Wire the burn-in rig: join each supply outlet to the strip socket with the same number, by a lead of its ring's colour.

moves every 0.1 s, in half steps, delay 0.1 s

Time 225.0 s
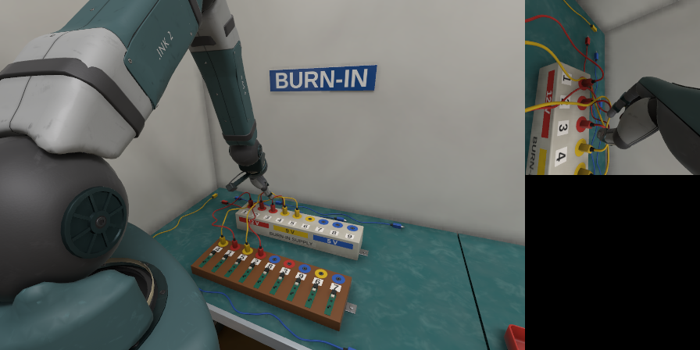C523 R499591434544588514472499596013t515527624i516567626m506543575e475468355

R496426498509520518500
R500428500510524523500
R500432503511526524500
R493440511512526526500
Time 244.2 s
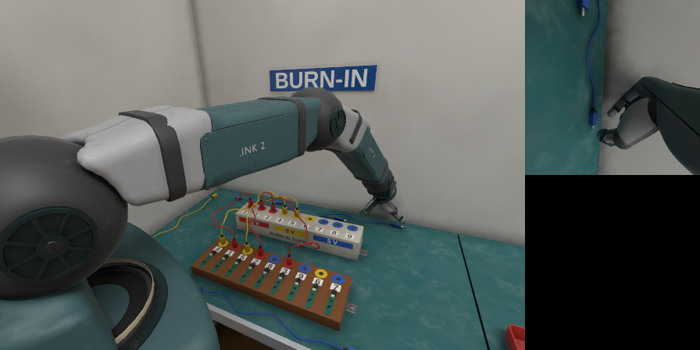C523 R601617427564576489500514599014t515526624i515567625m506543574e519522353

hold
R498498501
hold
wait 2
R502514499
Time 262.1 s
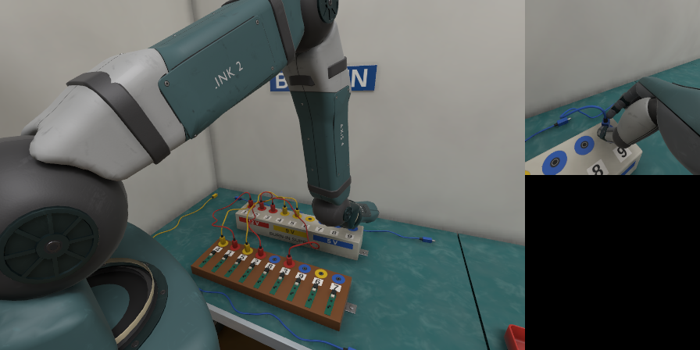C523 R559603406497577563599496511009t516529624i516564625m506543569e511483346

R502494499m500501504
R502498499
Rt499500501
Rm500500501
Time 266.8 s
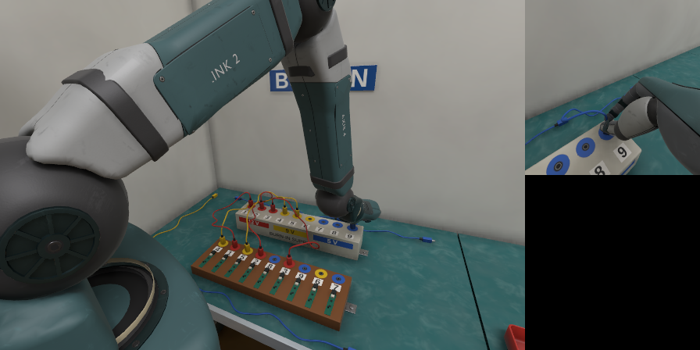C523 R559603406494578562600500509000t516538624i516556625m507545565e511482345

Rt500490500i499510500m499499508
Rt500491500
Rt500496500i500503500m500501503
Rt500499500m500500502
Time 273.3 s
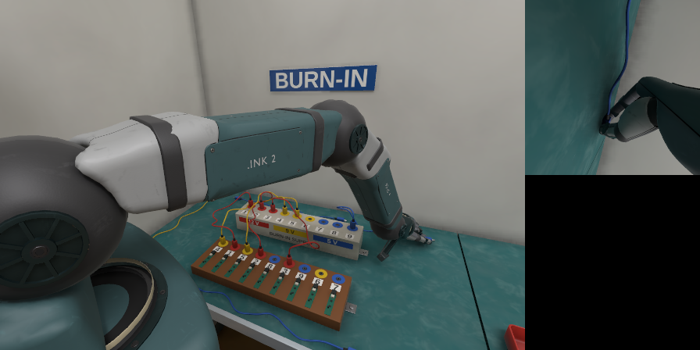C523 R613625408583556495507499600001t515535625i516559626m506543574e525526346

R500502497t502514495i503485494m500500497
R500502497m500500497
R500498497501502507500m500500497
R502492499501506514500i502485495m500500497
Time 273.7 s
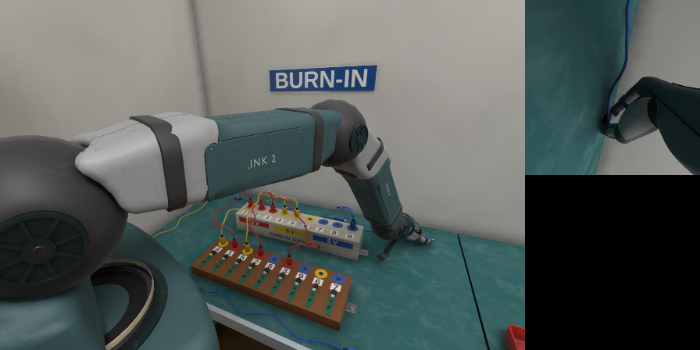C523 R613625408583556495507499600000t515536624i516558626m506544570e525525346

R504482499504510522500m500500497
R506474501505514526500t502509498i501489497m500500497
R504474502505516529500t501506499i500493498m500500497
R504474502505516529500i501493498
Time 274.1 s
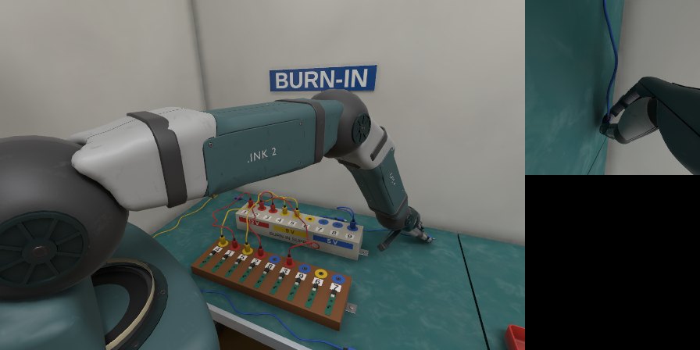C523 R614621408571569490515498599001t515535624i516557626m506544567e525520345

R506476501505516529500i501494498m500501498
R506476501505516526500t502508497m500501499
R504482502503514520500
R501488502501510514500
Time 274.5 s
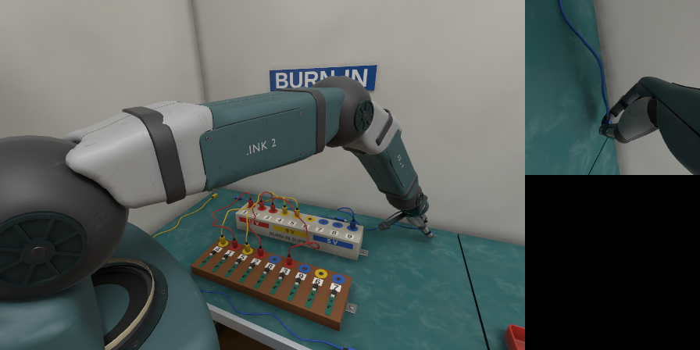C523 R614617408555582485527499596001t515535624i516557626m506545565e526517345

R501494502
hold
R500500500500500500500
hold
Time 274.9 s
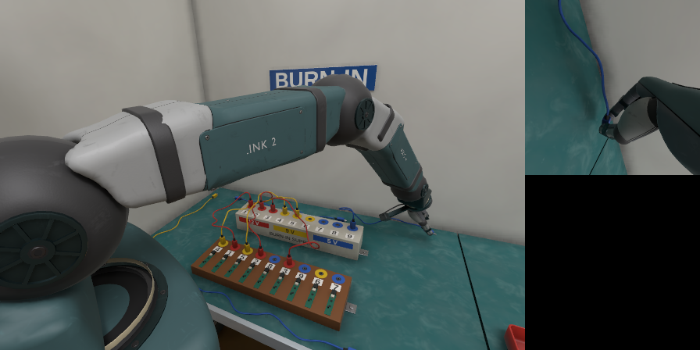C523 R614616408551585484530500595001t515535624i516557626m506545565e526517345

hold
R496480498504504502500t501510497i501490497
R492460496509510505500t501511497m500500499
R484432492515516509500i502489497
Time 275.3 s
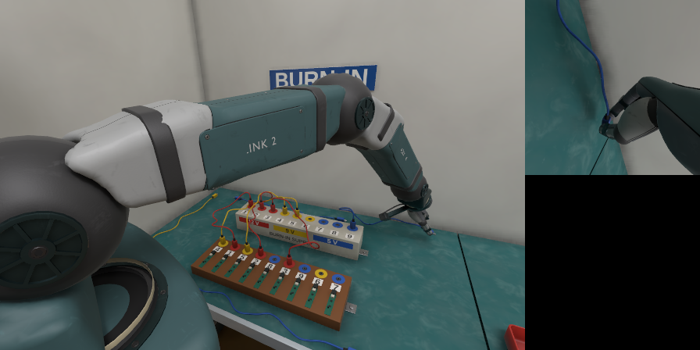C523 R613613408549586485532498595001t515535624i516557626m506545565e525512344

R476416488519520511500i502489496m500500499
R462412484523522513500t502512496i502488495m500500499
R446422479524522514500t502515495i502486495
R426440474524522514500t503517494i503484494
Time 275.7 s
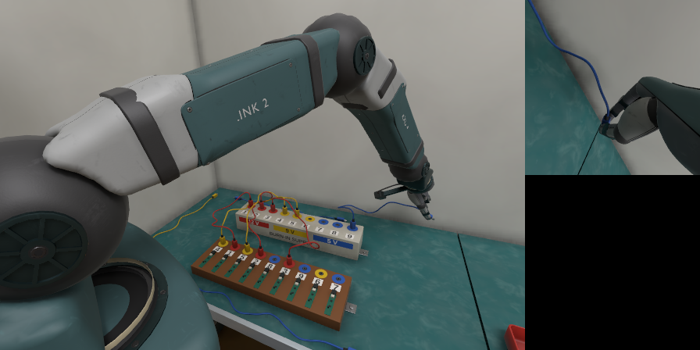C523 R607597405541591491546488588001t515535624i516557626m506545563e521492341

R413458469525522516500t503519493i503482493
R403470466525520516500t503521492i504480492
R401476463522518516500t503523491i504478490
R401478463522518516500
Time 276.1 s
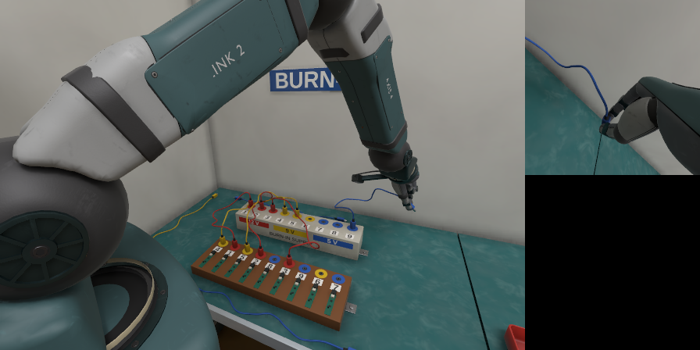C523 R588588399530595503560478577000t514537624i525555626m506545563e512474337

R401480463523518517500t507520492i495478489
R399480464523516517500t511520492i501478489
R399480464522516516500
R400480466523514517500i503479491
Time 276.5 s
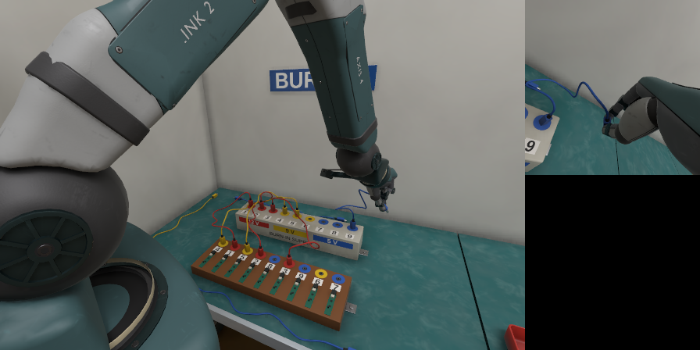C523 R566584392521596517572473565000t513536624i516556625m506545563e503463332

R400480466522514518500
R397480466522514518500
R399480464522512518500
R401482468522510518500
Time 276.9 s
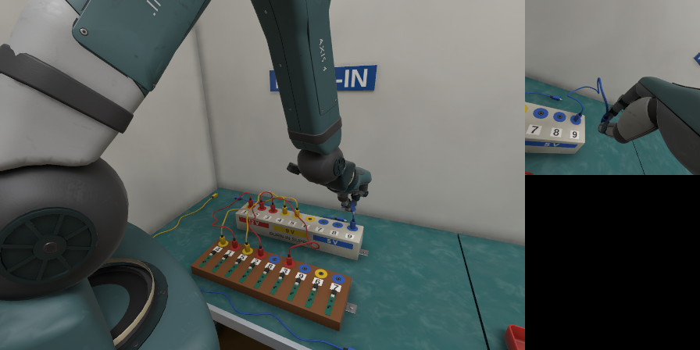C523 R545579385511594531581473552000t518536624i518557626m506545563e494455328

R408484470519510521500
R428490480505508526500
R450500488493508531500
R463520491490510533500
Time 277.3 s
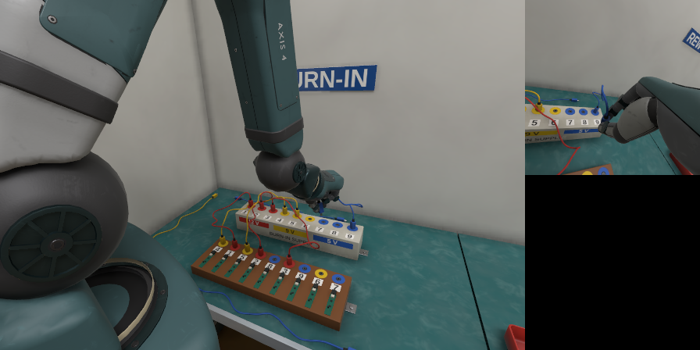C523 R527576379499592539588483544000t518536624i518557626m506545563e486449324

R470542490496516531500t502520493i501481492
R479568493507520522500t502517494i501483493
R492582496519520511500t501511497i500490497m500500499
R498578497526516498500
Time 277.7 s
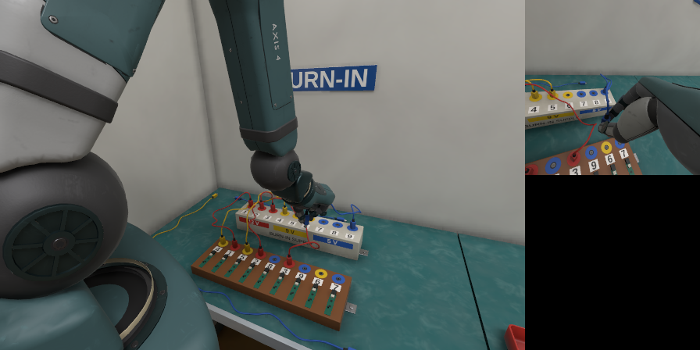C523 R521587377486590541595500533000t518535624i517557626m506545563e493457333

R499566496529510488500
R496558495523504484500t501513495i502487495
R498554497517502487500t501515495i503484494
R499552498511500491500t500513495i502486495
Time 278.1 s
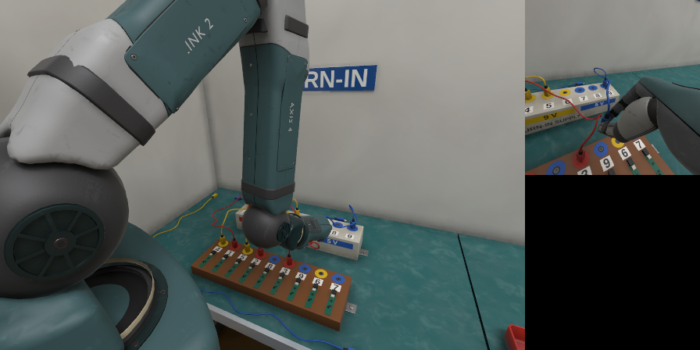C523 R521600377495582557596488526000t518536624i516557626m506545562e506478347

R500546500t500511497i502489497
R499528498
Ri502489496
R502500499
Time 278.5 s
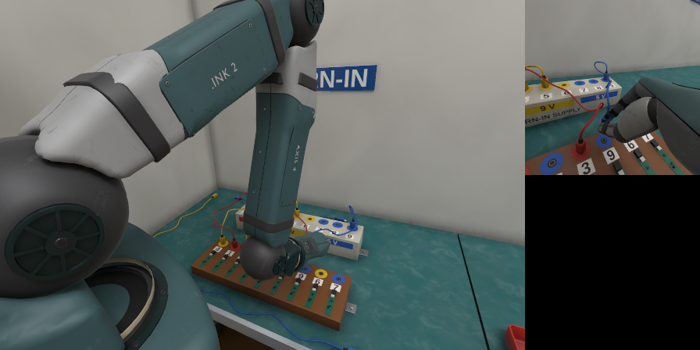C523 R521608377497580560595484525001t517536625i516558626m506545562e509486350

hold
hold
R500508500496496495500
R499516498493492491500
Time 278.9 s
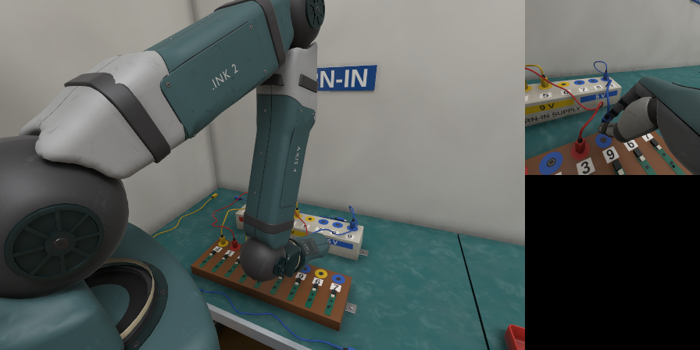C523 R521608377497580560595484525001t517535625i516557626m506545562e509487350

R500522500493492491500
R500522500
R500518500
R499514498
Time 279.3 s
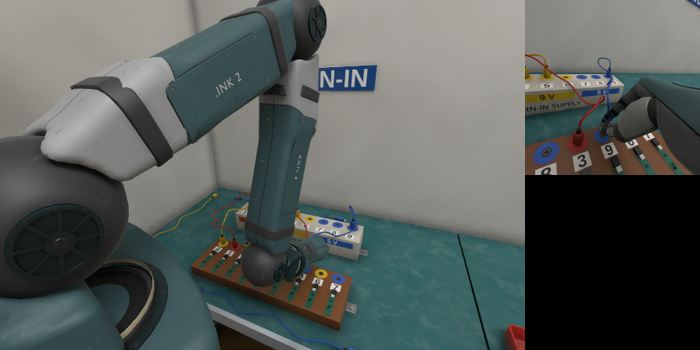C523 R521613377499583556593480530001t517535625i516557626m506545562e510491352

R500512500t499511496
R498510501
R498508501t499513496i502487496m500500501
R500506500t500515495i503484495
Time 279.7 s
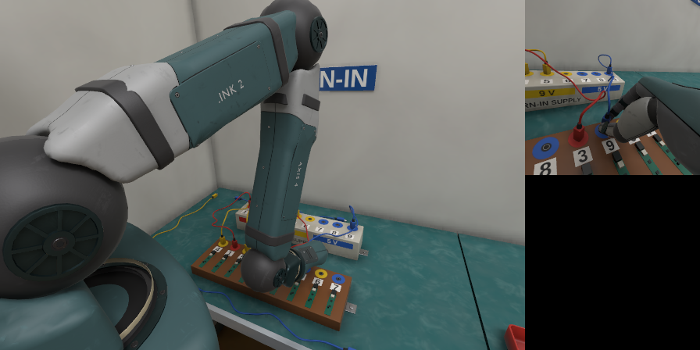C523 R521615377499582557593480530000t517536624i516558626m506545562e511493353

Rt500517494i503482493
Rt500518493i503479491
Rt500521492i503477490
Rt501522491
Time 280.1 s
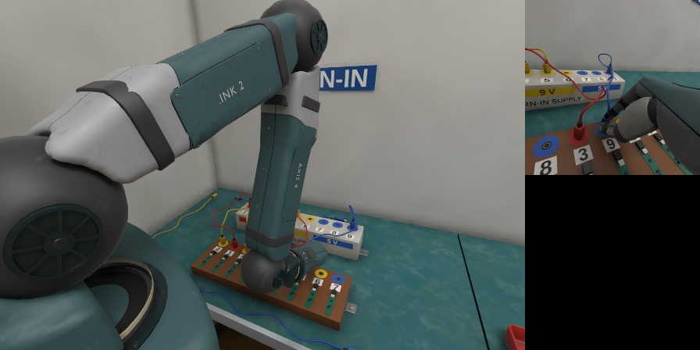C523 R521615377499582557593480530000t517536624i516557626m506545563e511493353

R500504500t502528487i506471486
R500508500t502530485i506469484
R500512500
R500514500
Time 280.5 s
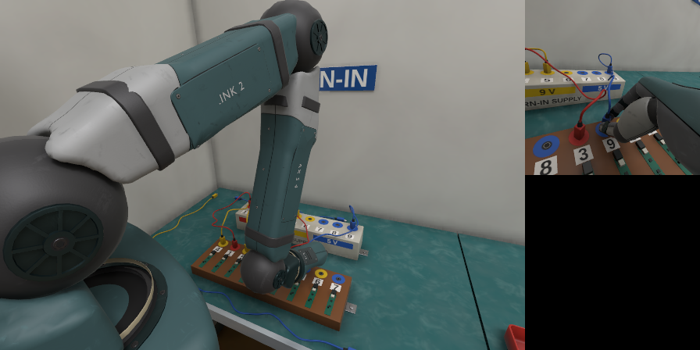C523 R521615377499582557593480530000t517537624i516557626m506545563e511494353

R500514500
R500514500
R500514500
hold
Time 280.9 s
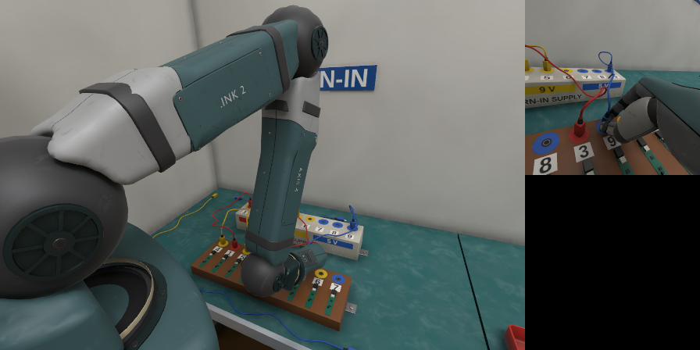C523 R521616377499582557593480530000t518538623i516557626m506545563e511496353

hold
R502504499t500528487i506467483
R502498499t499521491i504475488
R501498502t500508497i501491497
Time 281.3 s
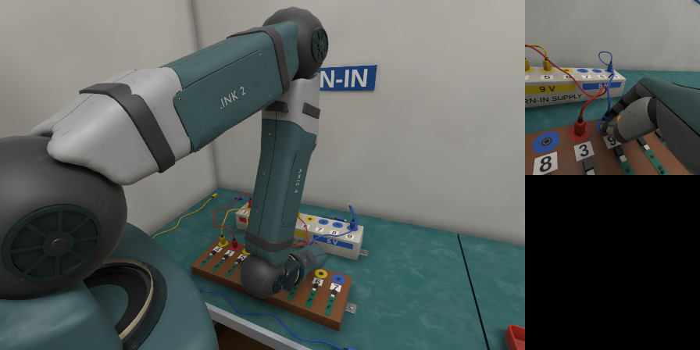C523 R521616377499582557593480530000t518538623i516558626m506545563e511495353

Rt500499500i499501500
R500500500t500498500i499503500
Rt501496500i500505500
Rt499490500i500510499m500498503
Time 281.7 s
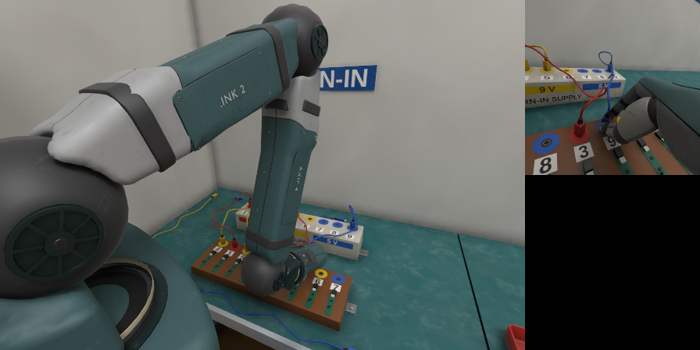C523 R521616377499583556593480530003t518535624i516560626m506545563e511495353

Rt498490500i499508499m500498505
Rt498495500i499504499m500499507
R500496497t498498501i499500500
R499480493t498499501
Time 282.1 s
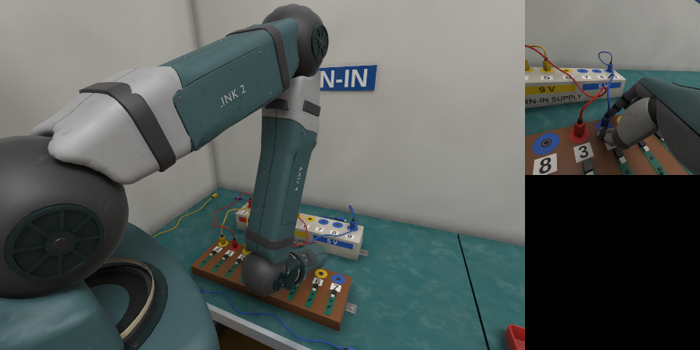C523 R521616377499583556593480530014t517527624i515568625m506543569e511495353

R499462486500502500500m500500502
R501444479500504500500i500499500m500500502
R502440476498504501500t500501500m500500502
R501456484493504508500m500500502
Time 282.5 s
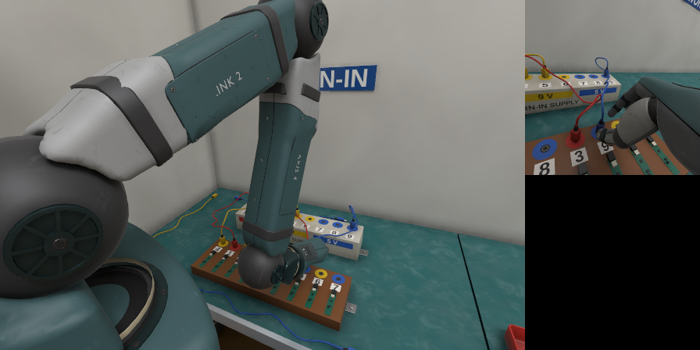C523 R521607373500583556594480528014t515526624i515568626m507543572e509484348

R501476494487502513500
R502490499487500513500m500501502
R502494499491500507500
R502496499494500505500
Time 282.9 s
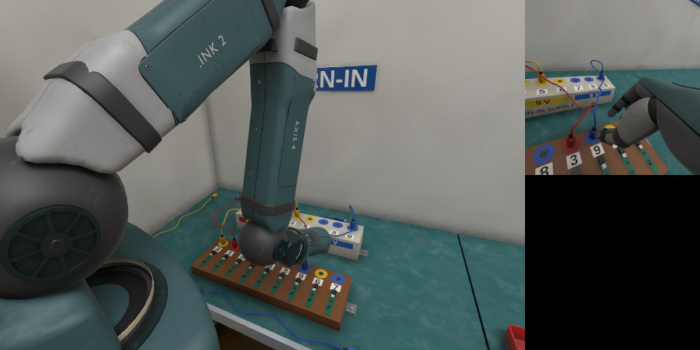C523 R521603372495587550595490528014t515527624i515568626m507543574e506474343

R503496500495500506500
hold
R500498500498500501500
hold
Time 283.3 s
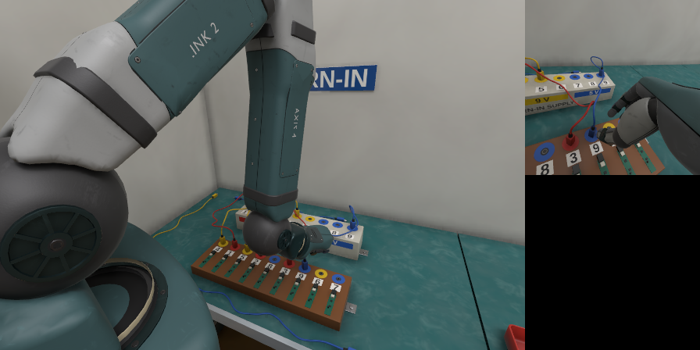C523 R521602372492588547596493528014t515527624i515567626m507544574e505471342

hold
hold
R500494500
R500486500e500486500
R500484500e502486503
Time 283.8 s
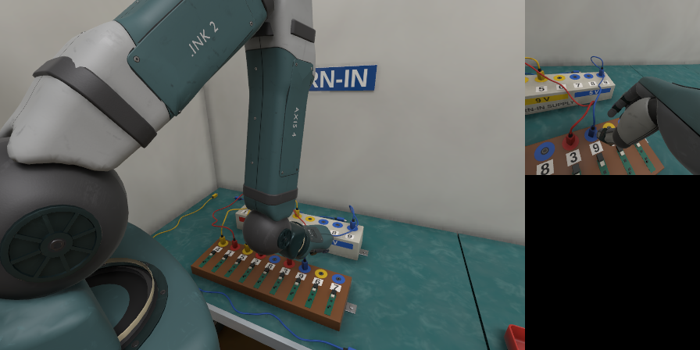C523 R521601372492588547596494528014t515527624i515567625m507544574e504470341

hold
hold
hold
hold
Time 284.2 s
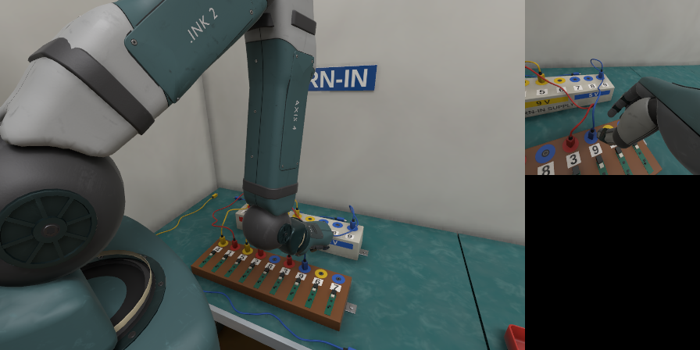C523 R521600372492588547596494528014t515527624i515567625m507544574e505469342

R500498500497500502500t500499500
R501496502493500508500
R501494502492500509500
R501492502492500509500
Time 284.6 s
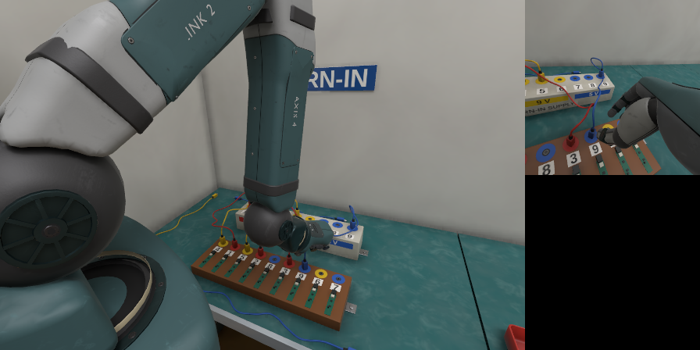C523 R521599372489589544596497528014t515526624i515567625m507544574e503466340

R501482502489500511500
R503462500487500513500
R503432500485500514500
R503406500487502515500
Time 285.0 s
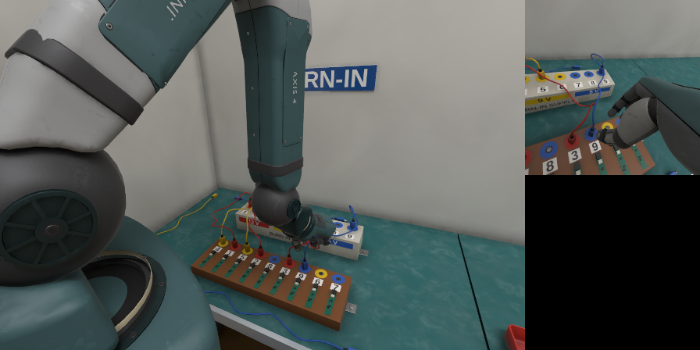C523 R521594372482591537596508528015t515526624i515567625m507544574e495455332

R500392500491506515500
R497390500494506512500
R490398500497506510500
R483410501499504508500
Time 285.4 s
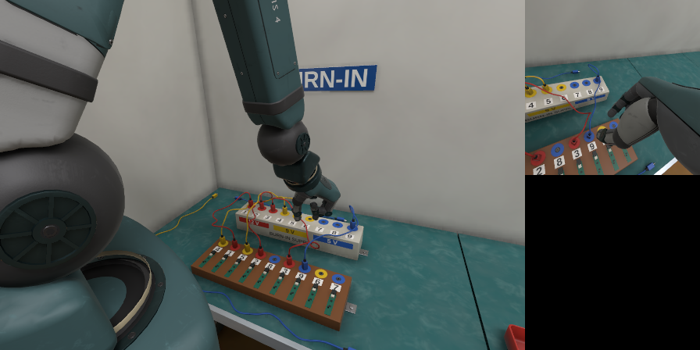C523 R521571372475591532596518524015t515526624i515567625m507544574e477440313

R480430503
R476446511499498506500
R462458532502492503500
R443464554507486502500
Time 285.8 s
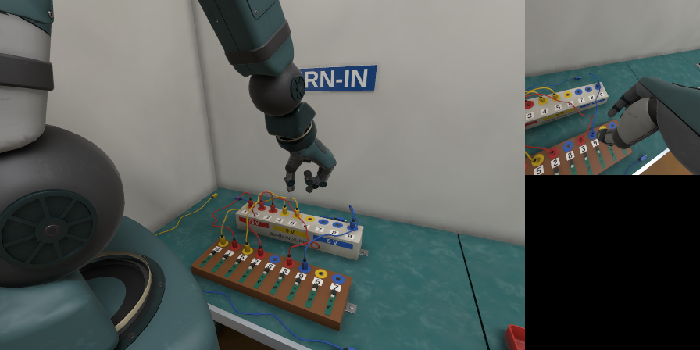C523 R516557373471590532595522523015t515526624i515567625m507544574e467437303

R427478566508482501500
R417492572507478502500
R410500570507476502500
R403502568507476502500
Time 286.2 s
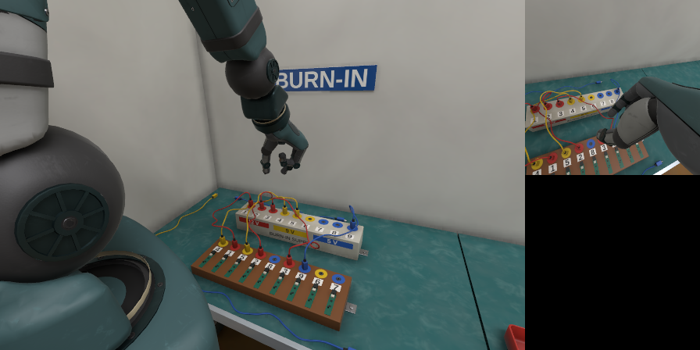C523 R501553386466588532590521537015t515526624i515567625m507544574e464437304

R398502561508476504500
R393502555506476505500
R389502543505476504500
R386504533505476504500
